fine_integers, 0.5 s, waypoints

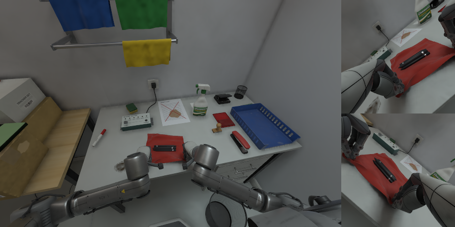R 444 -172 767, 0 0 -100, 99 11 0, 0, tips 17 43 135, 25 53 135, 8 50 135, -11 52 132. L 463 37 769, 0 0 -100, -100 10 0, 0, tips 18 -48 134, 25 -54 136, 6 -50 135, -12 -52 132. Base. Head -11 43. Camera 135 -17 1412, 72 -15 -68, -20 -98 0
44444,-17178,76719,20981,23330,-14,0,1724,4330,13526,2534,5291,13531,799,4955,13457,-1128,5157,13166,46261,3684,76904,-21103,23250,-23,0,1801,-4751,13431,2536,-5430,13578,610,-4971,13454,-1183,-5164,13160,0,0,0,-1999,7493

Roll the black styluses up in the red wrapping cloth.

43006,-18413,76884,20988,23330,-31,0,2106,7640,11965,1998,3482,12695,583,4183,13000,-1128,5187,13162,43583,2522,77043,-21107,23261,0,0,2147,-7731,11944,1996,-3505,12682,563,-4294,13099,-1184,-5234,13159,-3,2,0,-2005,7491
